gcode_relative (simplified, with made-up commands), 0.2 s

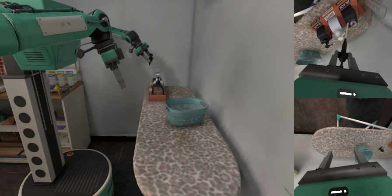R 461 -297 1004, 33 8 -94, -25 97 0, 71. L 556 390 991, 65 -6 -76, 53 75 39, 31. Base. Camera 579 -910 1170, -4 94 -35, 100 4 -1

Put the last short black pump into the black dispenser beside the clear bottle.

T2 G91 G1 X0.2 Y31.2 Z-3.9 A-7.8 B-1.0 C11.3 S22.4
